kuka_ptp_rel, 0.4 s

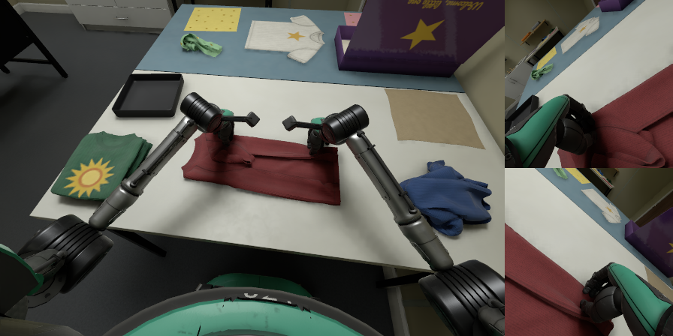R joints 26 20 -31 103 8 -79 35, 523 -117 798, -4 0 -100, 100 -1 -4, 11, tips 15 33 124, 21 58 125, 4 60 125, -13 61 122, -28 63 109. L joints 27 23 -31 102 12 -77 34, 529 134 798, -4 0 -100, -100 1 4, 11, tips 15 -35 124, 21 -60 125, 4 -61 125, -12 -61 121, -28 -64 110. Torso joints 257. Base. Head 6 51. Camera 120 8 1296, 54 7 -84, 11 -99 -1

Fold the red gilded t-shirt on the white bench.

R: PTP_REL {A1 -0.83, A2 0.27, A3 -0.03, A4 1.08, A5 -0.29, A6 -0.24, A7 0.31}
R: GRIP(88.2)
R: SET_thumb({thumb_x 0.3, thumb_y -27.4, thumb_z -1.9})
R: SET_index({index_x -0.8, index_y 34.6, index_z -5.3})
R: SET_middle({middle_x 0.9, middle_y 34.3, middle_z -4.8})
R: SET_ring({ring_x 1.0, ring_y 18.5, ring_z 0.1})
R: SET_little({little_x -1.2, little_y 22.4, little_z -0.8})
L: PTP_REL {A1 -0.90, A2 0.37, A3 -0.01, A4 1.27, A5 -0.27, A6 -0.31, A7 0.41}
L: GRIP(94.4)
L: SET_thumb({thumb_x 0.4, thumb_y 35.4, thumb_z -4.9})
L: SET_index({index_x -1.3, index_y -35.8, index_z -5.7})
L: SET_middle({middle_x 0.0, middle_y -33.2, middle_z -4.3})
L: SET_ring({ring_x 0.0, ring_y -24.6, ring_z 0.8})
L: SET_little({little_x 0.1, little_y -19.7, little_z 0.2})
